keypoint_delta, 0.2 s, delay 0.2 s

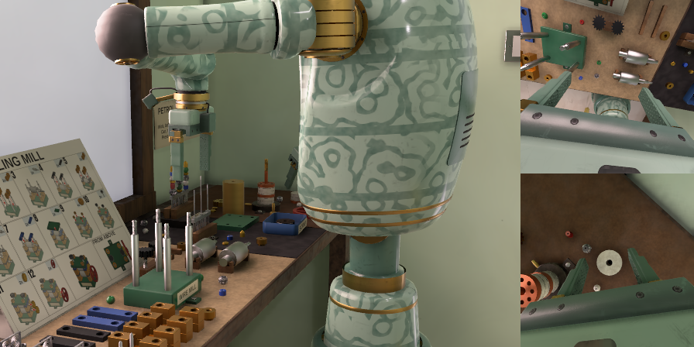R 115 431 2132, -30 87 41, 80 0 59, 65. L -134 270 1459, -1 100 0, 35 1 93, 110. Base. Camera 491, 0 19 98, 100 -1 0

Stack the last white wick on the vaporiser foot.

R499530500501501500501501499 L500500500 B500500500
